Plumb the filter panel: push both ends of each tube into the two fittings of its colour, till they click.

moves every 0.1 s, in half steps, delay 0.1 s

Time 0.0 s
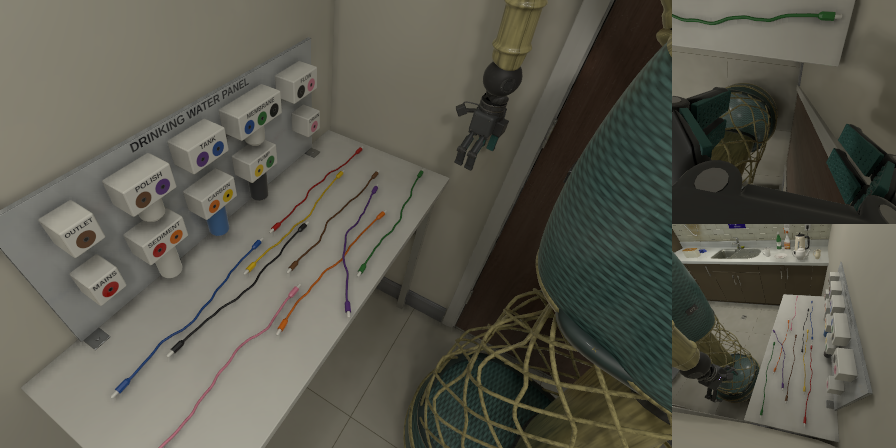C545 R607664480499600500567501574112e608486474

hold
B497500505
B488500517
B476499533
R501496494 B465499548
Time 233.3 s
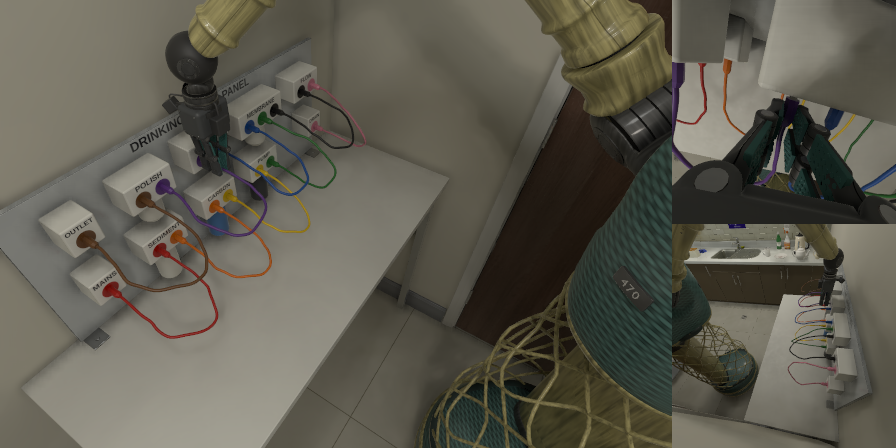C545 R445634427500600500554500584012e537499429

R478500515505500505500
R478502513509500515500
R478504513510500519500
R478502515505500512500
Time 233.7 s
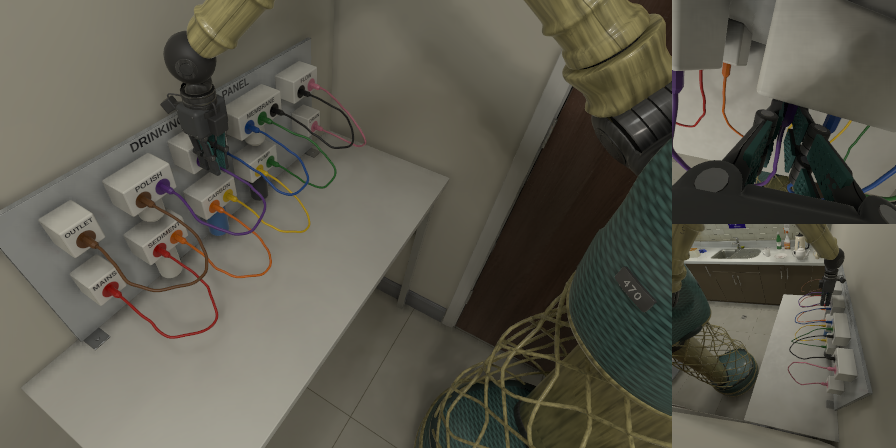C545 R444634428497600502554500584012e536500429

R476498514501500502500
hold
R478498515501500504500
hold
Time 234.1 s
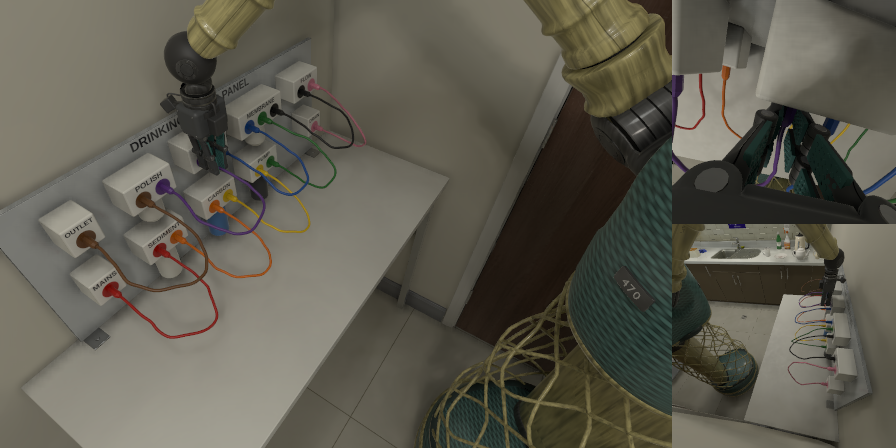C545 R444634428498600502554500584012e536499428

hold
R483498510500500500500
R483496510
R483500510504500507500
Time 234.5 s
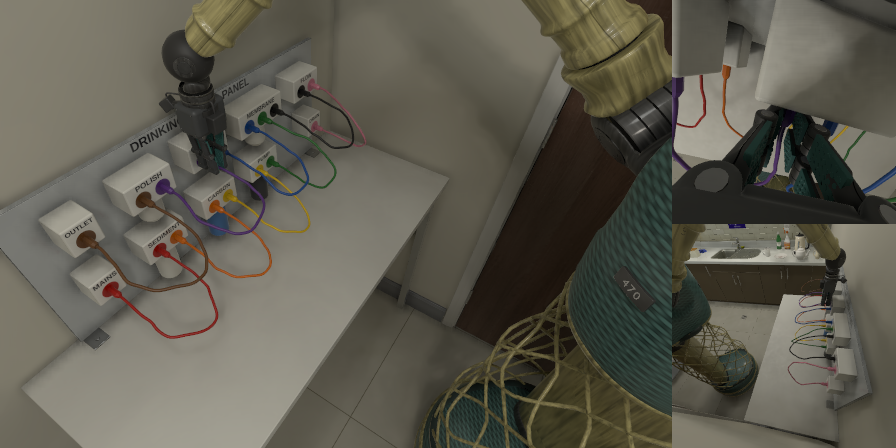C545 R443634428500600501554500584012e536500429

R483502510509500515500
R481500510505500512500
R481498512501500502500
hold
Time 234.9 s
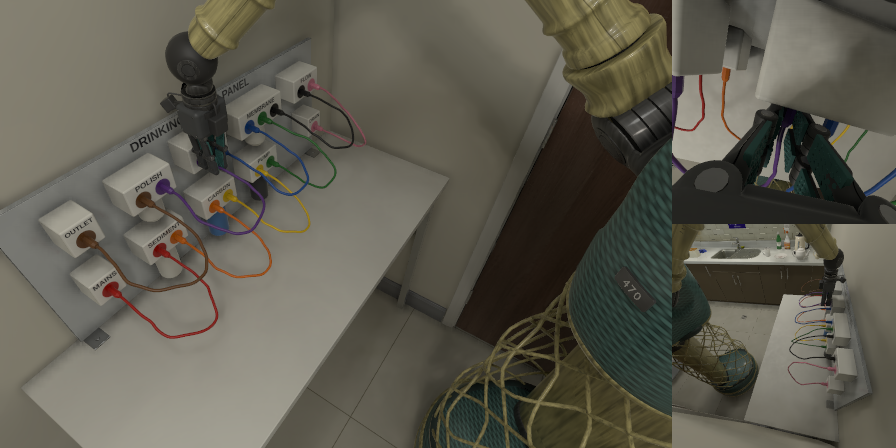C545 R443634428496600503554500584012e536499428

hold
R481498512501502504500
hold
R483498510
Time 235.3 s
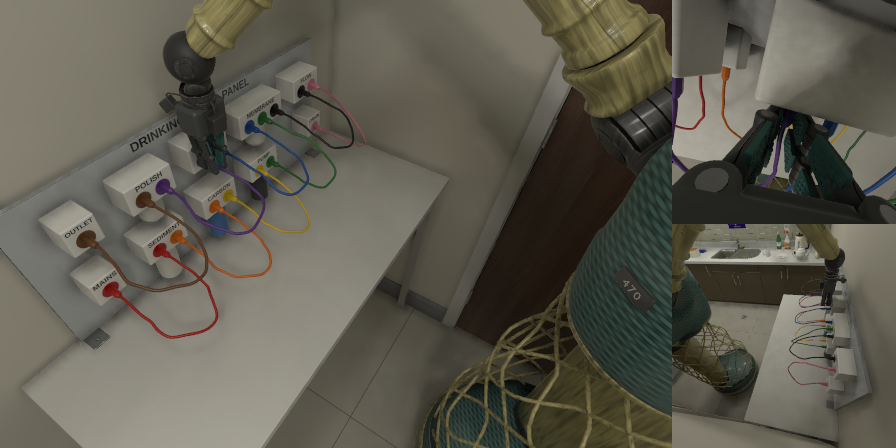C545 R443634428498600502554499584012e536500428

R490498506
R495500503501500504514
R498500501
hold
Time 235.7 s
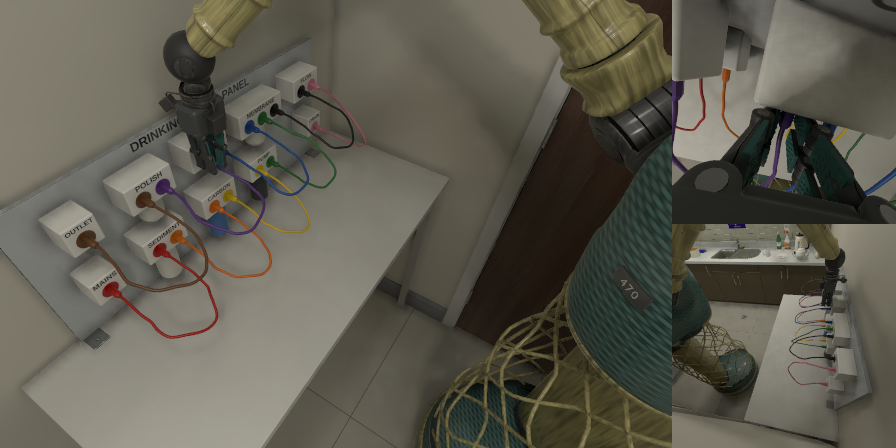C545 R443634429497600502554500584026e536499428

R503496497
R503490497
R498470500
R498444500e524476504
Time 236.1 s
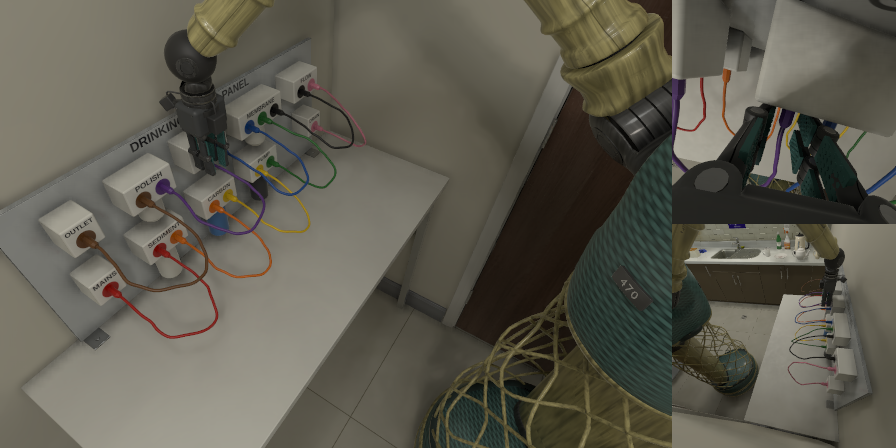C545 R443633429496600502554500584027e537498428

R517414490e543454503
R542400473499500498500e559436494
R569410456499500496500e567430486
R587432444499500496500
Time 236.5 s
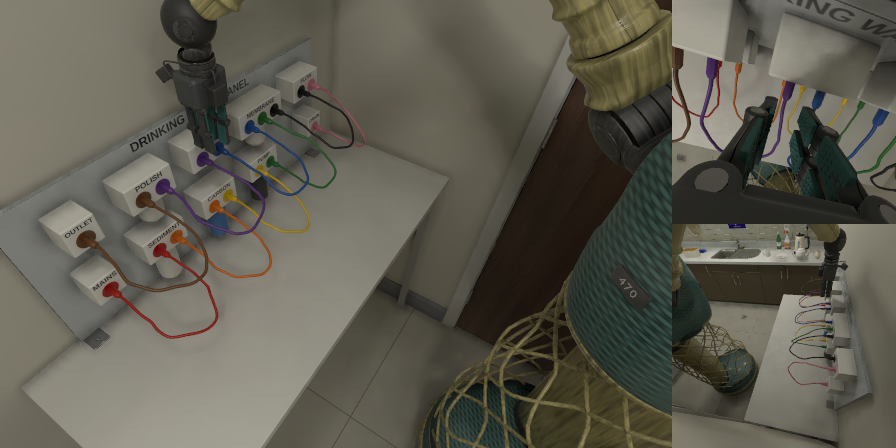C545 R448615425497600501554501584027e545489428

R594448439499500496500
R591456443497500495500
R576466453
R554474466
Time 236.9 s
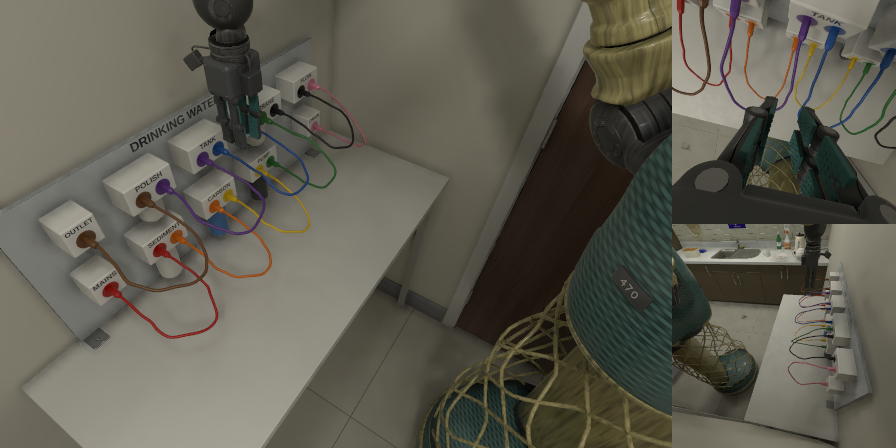C545 R467604413499600500554500584027e561475423

R527488482
hold
hold
R500500500
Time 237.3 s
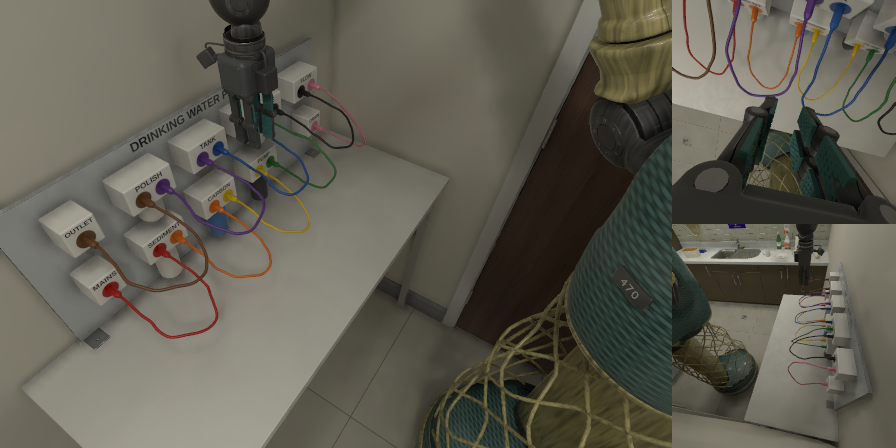C545 R472602410499600500554500584027e567470421

hold
hold
hold
hold
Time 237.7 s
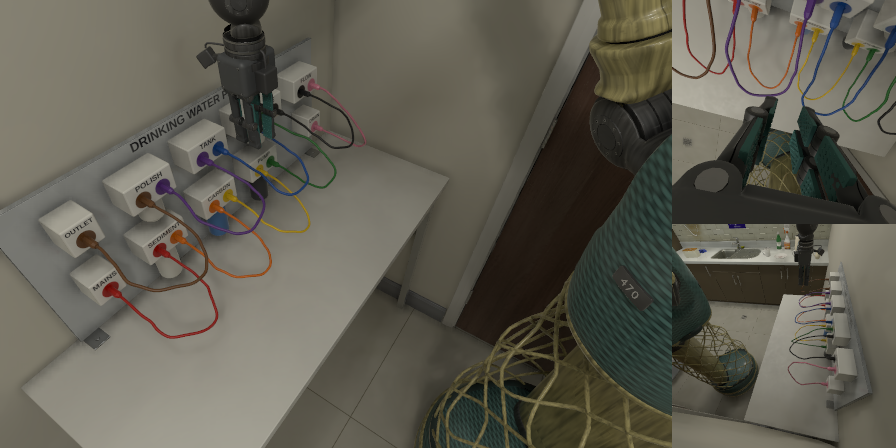C545 R473601410499600500554500584027e567470421

hold
hold
hold
hold
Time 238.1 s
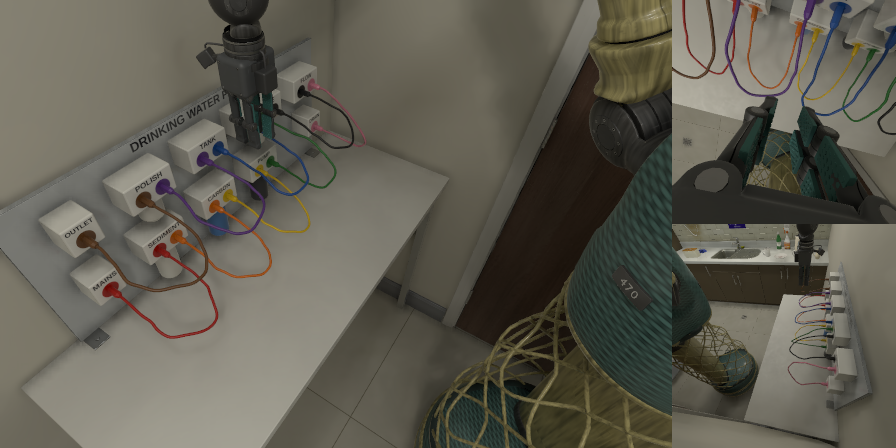C545 R473601410500600500554500584027e567470421

hold
hold
hold
hold
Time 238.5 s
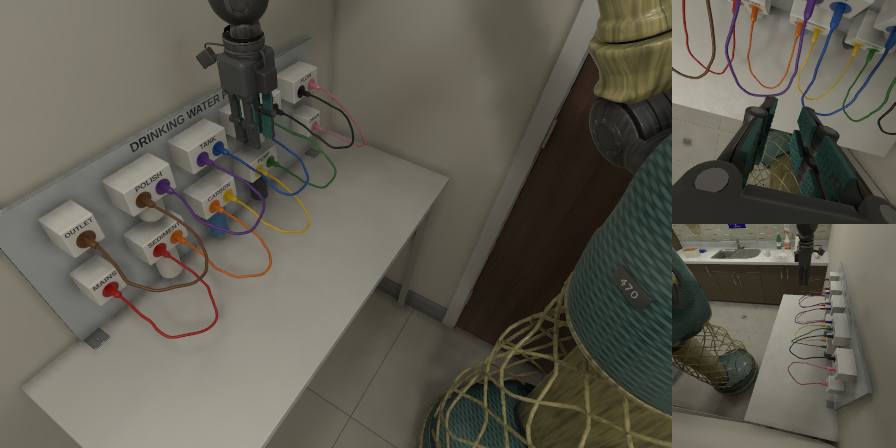C545 R472602410500600500554500584027e567470421

done
